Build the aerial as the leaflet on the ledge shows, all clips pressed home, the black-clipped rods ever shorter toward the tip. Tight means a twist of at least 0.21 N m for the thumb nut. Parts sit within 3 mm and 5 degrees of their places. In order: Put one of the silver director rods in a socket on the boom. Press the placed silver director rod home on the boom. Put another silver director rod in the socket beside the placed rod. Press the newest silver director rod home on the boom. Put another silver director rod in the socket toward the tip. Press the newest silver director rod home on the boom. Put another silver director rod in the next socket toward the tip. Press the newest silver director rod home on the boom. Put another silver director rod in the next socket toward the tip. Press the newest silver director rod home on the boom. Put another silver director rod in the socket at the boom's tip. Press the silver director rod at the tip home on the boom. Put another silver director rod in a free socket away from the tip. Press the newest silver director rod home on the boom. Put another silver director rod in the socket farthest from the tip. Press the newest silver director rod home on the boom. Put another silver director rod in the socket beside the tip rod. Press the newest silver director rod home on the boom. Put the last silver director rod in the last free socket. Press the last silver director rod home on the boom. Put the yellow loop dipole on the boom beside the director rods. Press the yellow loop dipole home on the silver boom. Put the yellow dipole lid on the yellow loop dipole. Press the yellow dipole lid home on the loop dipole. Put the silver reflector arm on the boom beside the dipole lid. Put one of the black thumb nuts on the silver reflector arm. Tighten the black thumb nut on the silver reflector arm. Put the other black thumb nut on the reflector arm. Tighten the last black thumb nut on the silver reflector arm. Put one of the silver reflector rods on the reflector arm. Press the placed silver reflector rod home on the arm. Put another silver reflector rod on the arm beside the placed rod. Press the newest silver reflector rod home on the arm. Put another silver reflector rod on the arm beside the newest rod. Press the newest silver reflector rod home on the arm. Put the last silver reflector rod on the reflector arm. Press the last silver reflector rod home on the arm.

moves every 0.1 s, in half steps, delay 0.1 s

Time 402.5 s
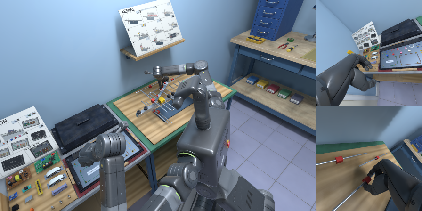C541 R493716561501600500535500594012t515527624i515564625m507544566r490541558l479540553e561659521 L429653349491600504591510461035t515478624i523428625m506428625r490460566l479461560e463659278

R493424462500476500500m500500497r500501498l500501498e520470493
R492418454500472500500
R492410448500466500500
R494410444500464500500m500501499r499501499
R494410442500462500500
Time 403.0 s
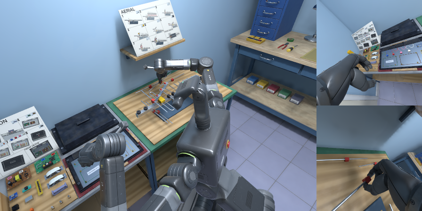C541 R491695550500600500510500600012t515527624i515564625m507544563r490542556l478542551e567652520 L429653349491600504591510461035t515478624i523428625m506428625r490460566l479461560e463659278

R496410440500462500500
R496410438498462500500e514470489
R496412438498462500500
R496416436500462500500
R498426434500464500500
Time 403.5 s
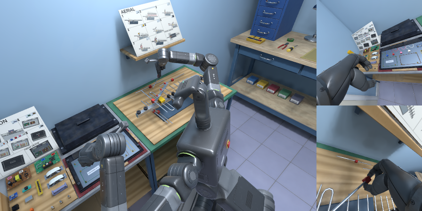C541 R489672534500600500475500597012t515527624i515564625m507545562r489543555l478542551e571646517 L429653349491600504591510461035t515478624i523428625m506428625r490460566l479461560e463659278

R497430430500462500500
R495436428500462500500
R495446424500462500500e498472488
R495458422498462500500
R495472422498462500500
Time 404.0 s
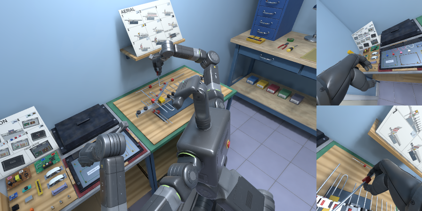C541 R488655512500600501441500581012t515527624i515564625m507545562r489543555l478542551e571639514 L429653349491600504591510461035t515478624i523428625m506428625r490460566l479461560e464658278

R493486426498464500500
R493502432500464500500
R494520436500462500500
R496536442498464500500
R496548452498466500500e506520508
